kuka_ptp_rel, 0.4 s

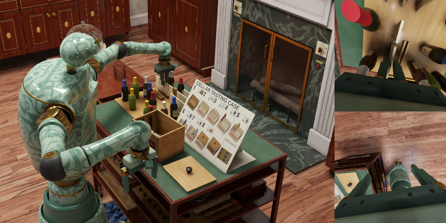R joints 125 75 -104 113 -120 120 -137, 420 -382 1040, 0 0 -100, -72 -70 0, 110. L joints 77 78 -79 47 123 -94 -56, 391 713 870, -1 -1 -100, -80 -60 1, 16. Torso joints 287. Base. Camera 635 -1608 2072, -8 85 -51, 100 10 0

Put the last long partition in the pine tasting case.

L: PTP_REL {A1 -0.07, A2 -0.08, A3 0.04, A4 -0.16, A5 -0.01, A6 0.02, A7 -0.05}
L: GRIP(0.3)
